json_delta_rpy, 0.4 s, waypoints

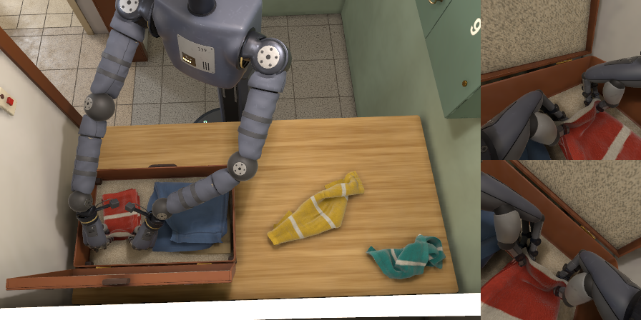R 714 -110 40, -7 -1 -100, 84 54 -6, 3, tips 12 33 124, 21 50 126, 5 53 127, -13 47 121, -28 87 110. L 675 -33 39, 9 -57 -82, -97 -25 7, 3, tips 15 -34 125, 22 -50 126, 4 -53 128, -12 -43 120, -28 -49 109. Base. Camera 689 439 1402, -31 -17 -94, -43 90 -2

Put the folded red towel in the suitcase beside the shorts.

{"right": {"position": {"x": -0.5, "y": -1.0, "z": -1.1}, "rotation": {"roll": 0.0, "pitch": 0.2, "yaw": 0.1}, "grip": 0.00, "thumb": {"thumb_x": 8.9, "thumb_y": 44.5, "thumb_z": -25.6}, "index": {"index_x": -4.1, "index_y": -26.9, "index_z": -15.0}, "middle": {"middle_x": -0.1, "middle_y": -16.1, "middle_z": -9.3}, "little": {"little_x": 1.1, "little_y": 0.3, "little_z": 0.2}}, "left": {"position": {"x": 0.2, "y": 0.5, "z": -0.9}, "rotation": {"roll": 0.1, "pitch": 0.1, "yaw": 0.0}, "grip": 0.00, "thumb": {"thumb_x": 6.5, "thumb_y": -46.1, "thumb_z": -26.1}, "index": {"index_x": -4.4, "index_y": 27.3, "index_z": -14.9}, "middle": {"middle_x": 1.8, "middle_y": 18.1, "middle_z": -10.3}, "ring": {"ring_x": 0.0, "ring_y": 1.5, "ring_z": -1.0}, "little": {"little_x": -0.2, "little_y": -0.7, "little_z": 0.0}}}
